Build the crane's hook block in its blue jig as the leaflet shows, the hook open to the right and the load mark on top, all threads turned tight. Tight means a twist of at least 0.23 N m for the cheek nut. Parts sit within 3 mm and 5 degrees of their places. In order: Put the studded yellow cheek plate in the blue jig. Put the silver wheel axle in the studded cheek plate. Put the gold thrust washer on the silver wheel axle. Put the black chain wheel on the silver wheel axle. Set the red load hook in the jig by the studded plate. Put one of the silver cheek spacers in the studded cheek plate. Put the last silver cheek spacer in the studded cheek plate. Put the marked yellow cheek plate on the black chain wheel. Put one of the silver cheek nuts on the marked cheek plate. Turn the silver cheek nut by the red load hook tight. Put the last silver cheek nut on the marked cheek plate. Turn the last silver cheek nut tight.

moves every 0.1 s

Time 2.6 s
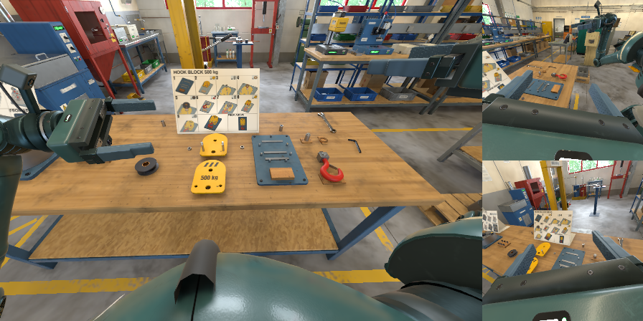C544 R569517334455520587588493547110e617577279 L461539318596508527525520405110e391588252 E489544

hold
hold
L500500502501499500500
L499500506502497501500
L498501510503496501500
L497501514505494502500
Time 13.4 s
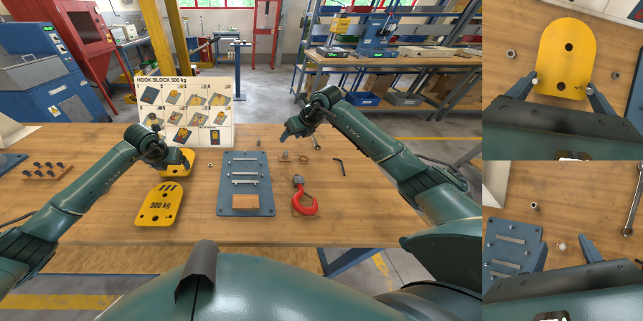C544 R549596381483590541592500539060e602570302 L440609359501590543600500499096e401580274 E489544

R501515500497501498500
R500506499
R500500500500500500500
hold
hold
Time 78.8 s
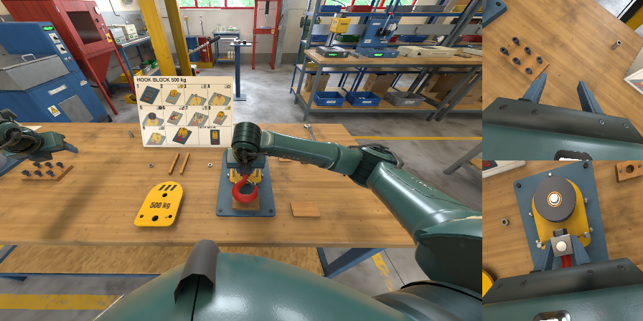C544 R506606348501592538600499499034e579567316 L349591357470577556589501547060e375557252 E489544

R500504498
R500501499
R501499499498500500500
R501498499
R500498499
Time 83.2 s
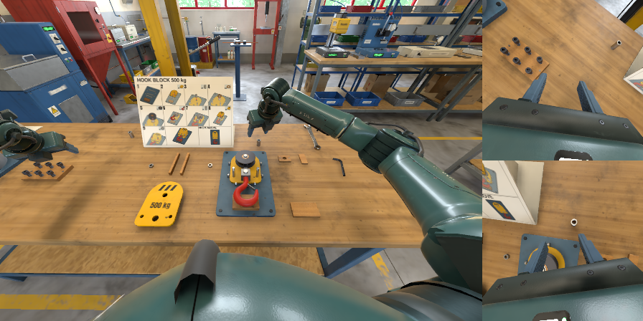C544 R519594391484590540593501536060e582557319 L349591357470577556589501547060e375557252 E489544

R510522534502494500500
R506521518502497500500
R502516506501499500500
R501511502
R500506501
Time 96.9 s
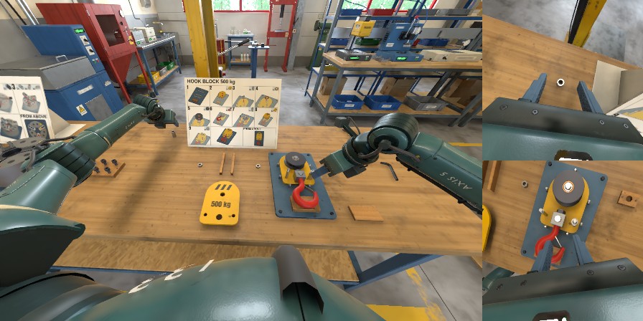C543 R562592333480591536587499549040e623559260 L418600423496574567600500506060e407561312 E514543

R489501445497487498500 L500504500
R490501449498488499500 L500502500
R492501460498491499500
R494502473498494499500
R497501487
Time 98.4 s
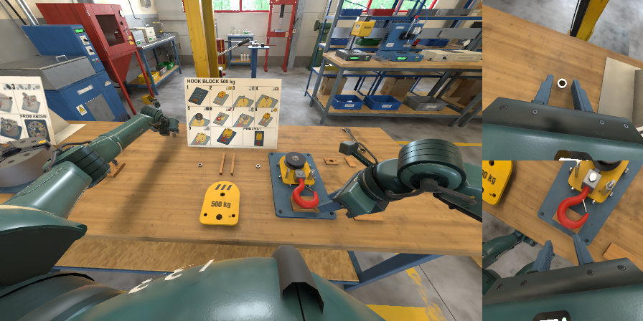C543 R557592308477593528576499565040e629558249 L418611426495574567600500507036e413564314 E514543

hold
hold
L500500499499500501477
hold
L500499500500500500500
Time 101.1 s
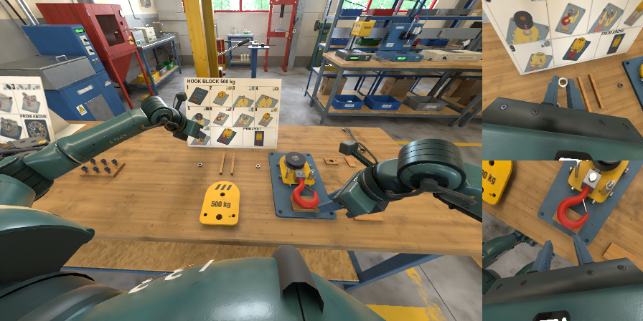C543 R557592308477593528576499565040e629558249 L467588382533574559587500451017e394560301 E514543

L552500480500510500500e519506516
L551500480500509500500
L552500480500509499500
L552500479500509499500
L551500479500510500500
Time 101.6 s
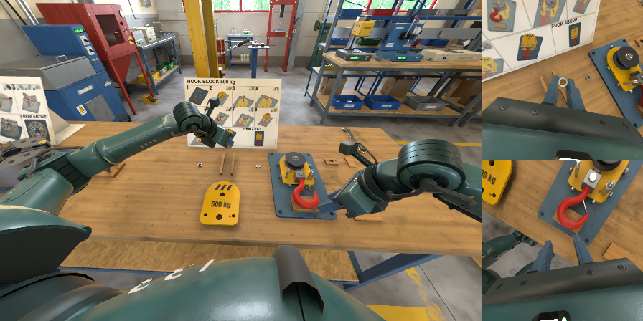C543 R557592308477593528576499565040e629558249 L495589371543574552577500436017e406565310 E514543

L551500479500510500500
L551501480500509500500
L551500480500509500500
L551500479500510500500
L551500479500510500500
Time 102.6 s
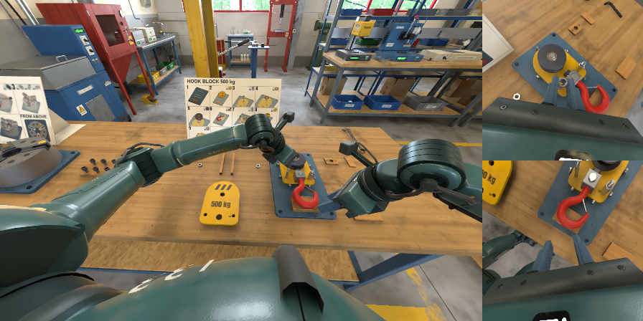C543 R557592308477593528576499565040e629558249 L545591350558574533550500413017e442570321 E514543

L504508498500503500500
L502505499
hold
L500501500
hold
hold
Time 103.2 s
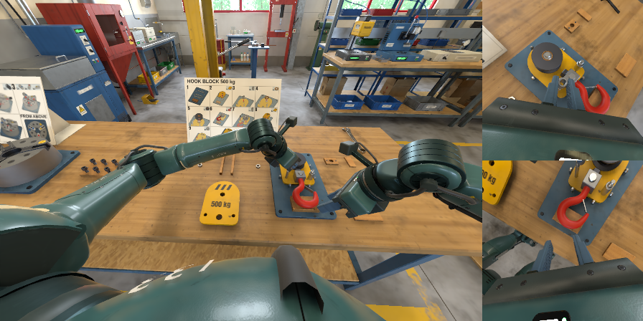C543 R557592308477593528576499565040e629558249 L547594350559574532548500412017e442571321 E514543

L500500500
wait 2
L500501500
L499503500
L498505499
L497507499
L497509499
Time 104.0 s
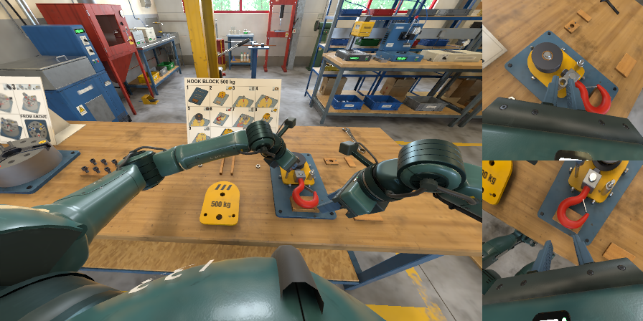C543 R557592309477593529576499565040e629558250 L547595350560573533547500412017e442572320 E514543

L500500500500500500500
L499500500499500502500
hold
hold
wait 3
L499502499
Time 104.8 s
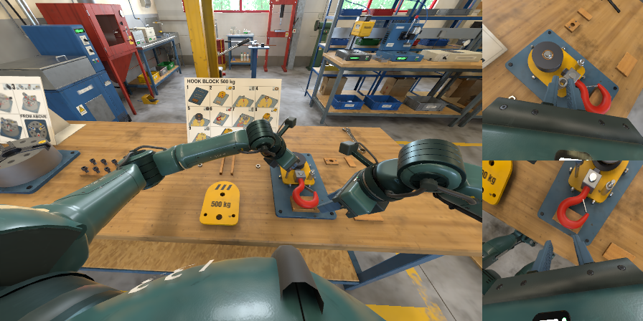C543 R557592308477593528576499565040e629558249 L546595350559574532547500412017e442572320 E514543

L499503499499500500500
L499505500
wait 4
L500505500
hold
L499505499
L498505500
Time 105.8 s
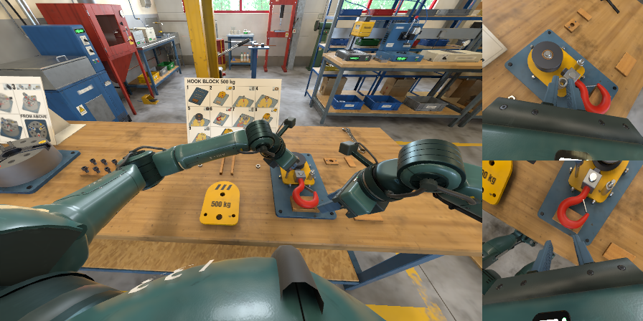C543 R557592309477593529576499565040e629558249 L546595350560573532547500412017e441572320 E514543

L499505501
hold
L499506501
L500506502
L500505502
L501505502
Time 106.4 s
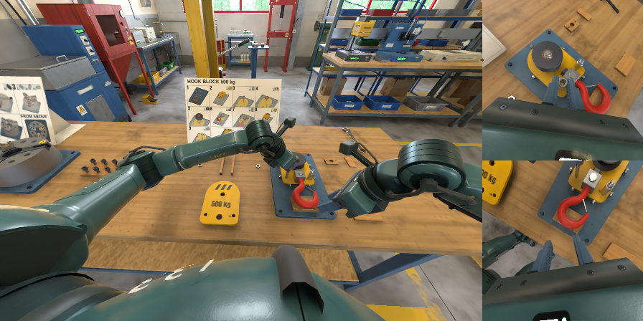C543 R557592309477593529576499565040e629558250 L546595350560574532547499412017e442572320 E514543

L501505501
L501505500
L501505499
L501505498
L500505497
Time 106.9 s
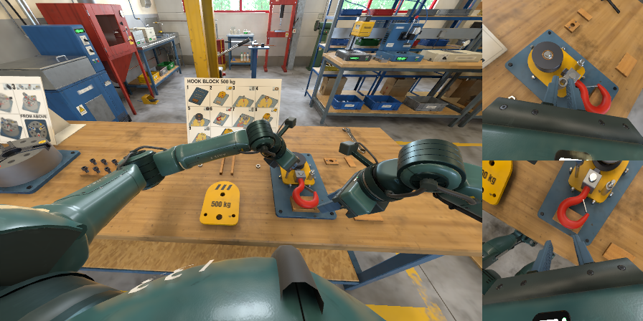C543 R557592309477593529576499565040e629558249 L547595350560574532548500412017e442572320 E514543

L499505497499500501500
hold
L498505498
L497505499
L496505501
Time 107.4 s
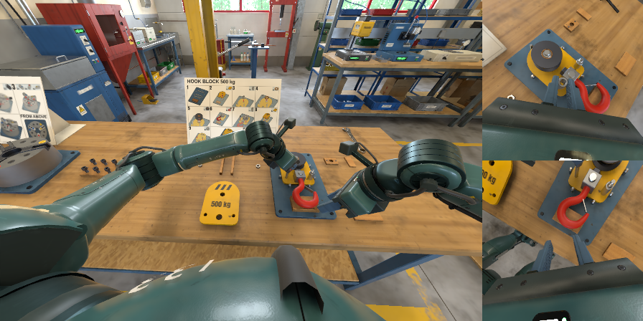C543 R557592309477593529576499565040e629558250 L546595349560573532547500412017e441572320 E514543

L497506502
L497506503
L498506504
L498506505
L500504501
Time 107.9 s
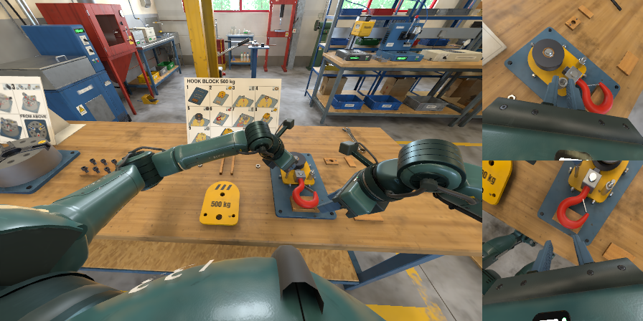C543 R557592308477593528576499565040e629558249 L545596350559574531547499412017e441572320 E514543

hold
L499502500
L499504500500500499500
L500505500
L500505500
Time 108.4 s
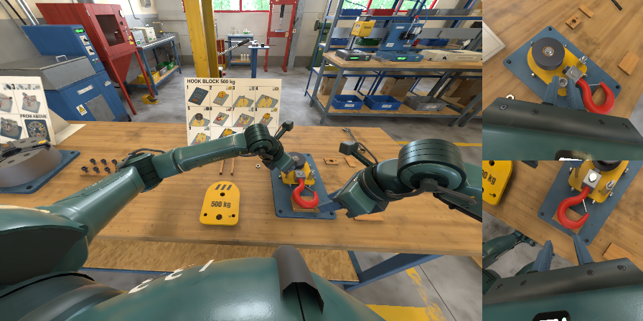C543 R557592308477593529576499565040e629558249 L546598350560574531547499412017e441573320 E514543

L500505500
L500505500
L500504500
L500505500
L500505499
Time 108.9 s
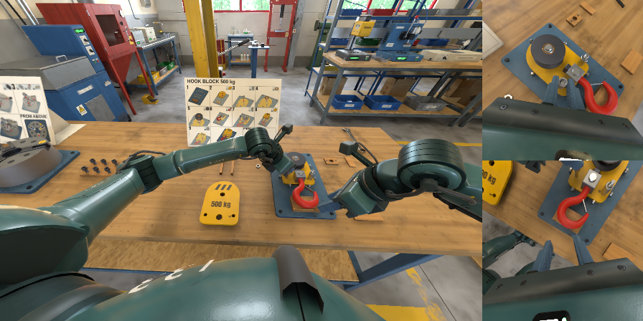C543 R557592308477593528576499565040e629558249 L546600350560574532548499412017e440574319 E514543

L500505499
L500505500
L500505500
L500505500
L500505500
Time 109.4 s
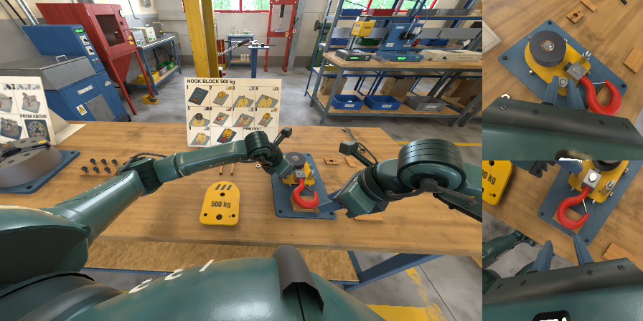C543 R557592308477593528576499565040e629558249 L546603350560574532548499412017e440575318 E514543

L500505500
L500504500
L500504500
L500505500
L500505499
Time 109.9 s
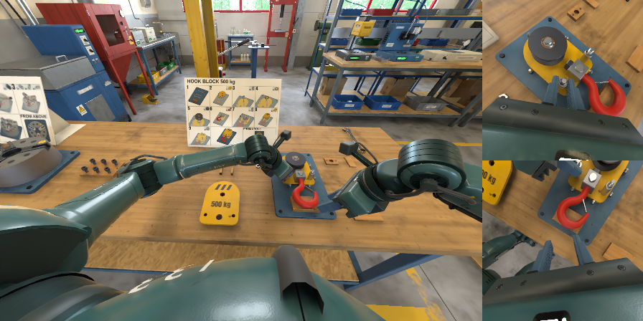C543 R557592308477593528576499565040e629558249 L546605350560574532548499412017e440577318 E514543

L500505499
L500505500
L500505500
L500506500
L500507500
hold
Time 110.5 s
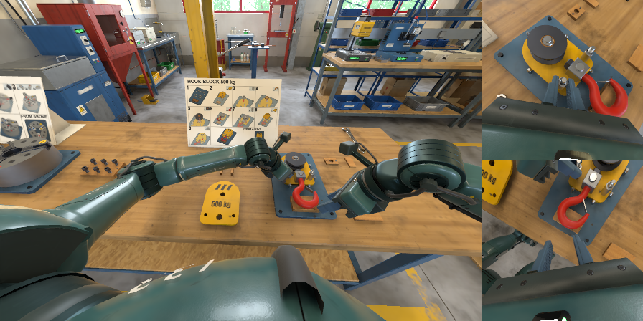C543 R557592309477593529576499565040e629558250 L546606350560573532548499412017e440577317 E514543

hold
L499507500
hold
L499506500500500501500
L500500501500500500500
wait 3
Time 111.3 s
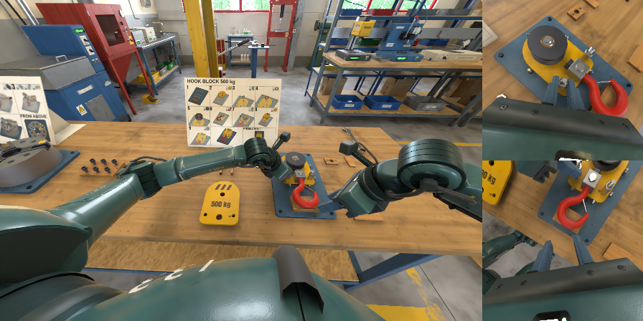C543 R557592308477593528576499565040e629558249 L546606350560573532547499412017e440577317 E514543

hold
L500501500500500500510
L500501500500500500509
hold
hold
L500499500
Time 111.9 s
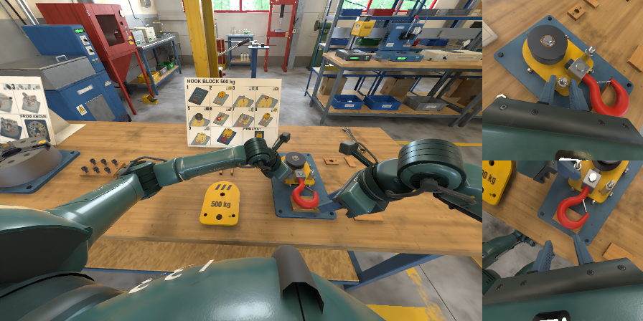C543 R557592308477593529576499565040e629558249 L546607350560573532548499412026e440578317 E514543

L500492500
L500482500
L499473499500501501500
L496467498499503503514
L481470494498507505500
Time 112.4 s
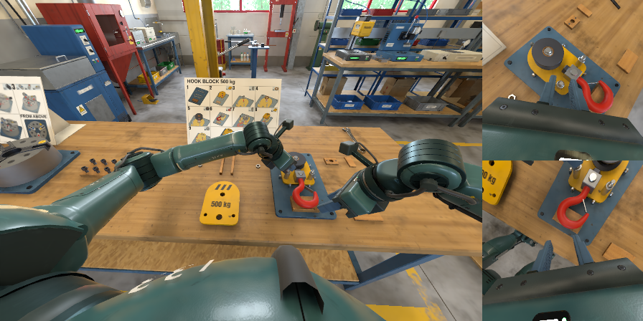C543 R557592308477593528576499565040e629558249 L544594349560575530544500410030e440573320 E514543

L463479487498511508500
L450490483498512509500
L446497482498511508500
R493500502500498500500 L446501482498510507500
R483500505500494500500 L445502481497510507500
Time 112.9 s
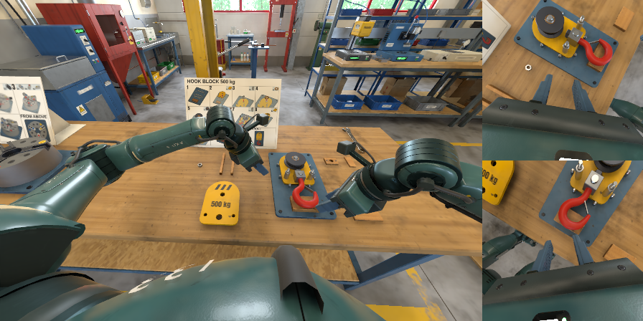C543 R555592309476593528575499567040e628558250 L518590340553583517526503403040e420565318 E514543

R469501509500490500500 L445502481497510507500
R458501512499486500500 L444502481498510507500
R450500514499484499500 L445501482498510507500
R447500515500483500500 L444502482497510507500
R447500515500482500500 L444504482497510508500
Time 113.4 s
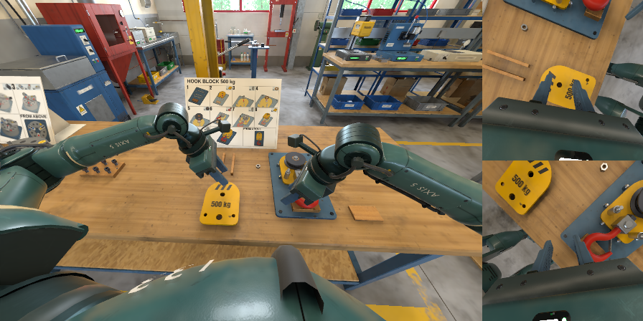C543 R531593316470593519553500585040e615562271 L488591330544590505508502400040e397558305 E514543

R447501514500481500500 L445507481498510508500
R448507513500480500500 L452517483498509507500
R452515512500478500500 L461529486498507505500
R463522510500479500500 L475530492
R476528506500481501500 L488523496
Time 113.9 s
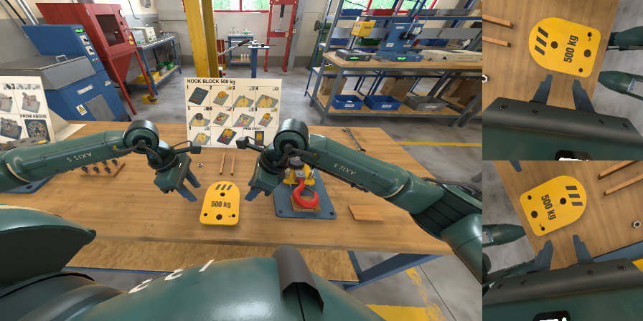C543 R507600322466594506518500598040e594564286 L468602324536593499496500400040e383552289 E514543

R489526502500485501500 L497514499
R497518501500491500500 L499508500
R499510500500495500500 L500504500
R500506500 L500503500
R500504500500499500500
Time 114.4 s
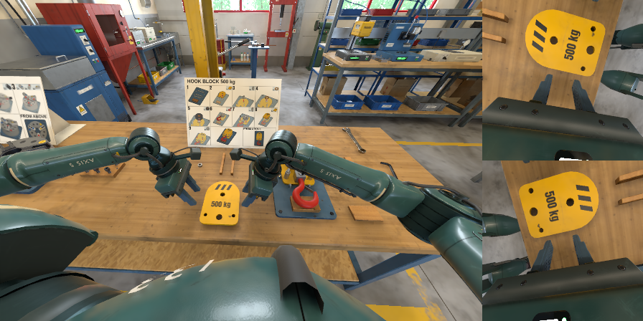C543 R505607322465594501505501600040e590567287 L468605324536593499496500400040e382552289 E514543

hold
R500501500
hold
hold
R500510500 L501510501500501501500
R499519500501500501500 L502519502
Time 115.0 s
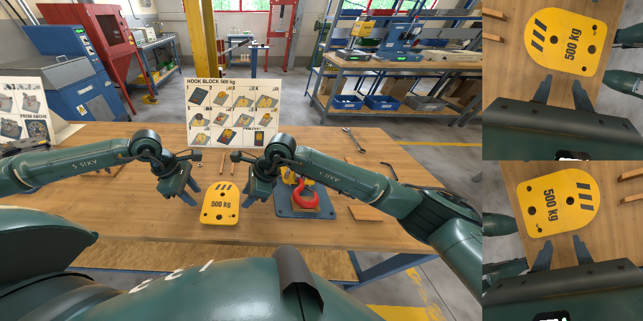C543 R505610322465594501505500600040e590568287 L468608324535594498495500400040e383553289 E514543

R499522500 L503522502
R498519500 L503520501500501500500
R496514500 L503515500
R494509501 L505509500
R492504501 L508504500
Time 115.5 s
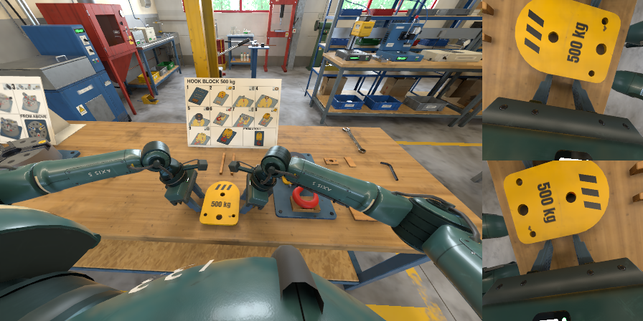C543 R503618323464593502504500600040e589572285 L471616324535593498495500400040e385557291 E514543

R491502500 L510502500
R490500500 L510500499
R487499500 L513499499
R486499500 L514499499
hold
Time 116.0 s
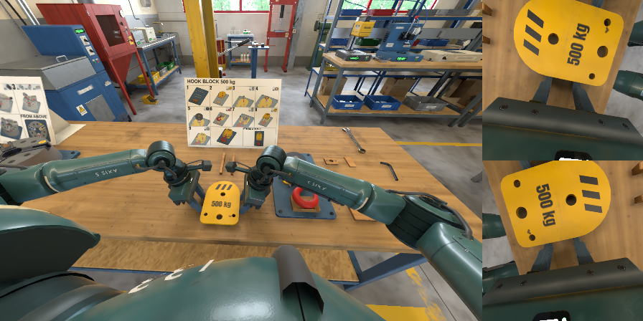C543 R502618323467594501505500600040e587572286 L471617325532595498495500400040e386559293 E514543

hold
R486488499 L514489498e503498505
R487477500 L515478499e502494506
R489465501501499504500 L518466501
R493460502 L522461502
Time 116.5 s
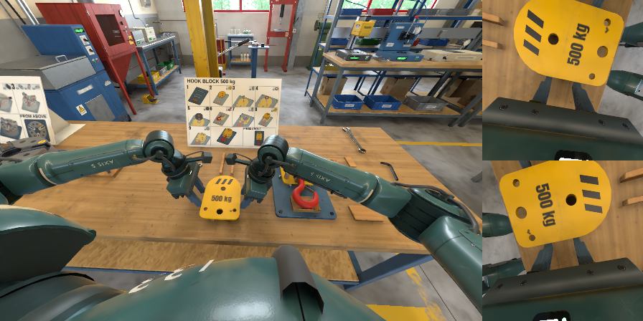C543 R504610324468595501505500600040e587568288 L472608325531595498495500400040e387557294 E514543

R500461506 L529463506500500495500
R507467510 L536469510
R514476513 L543477513
R518483515 L547484515
R520490516 L549491516
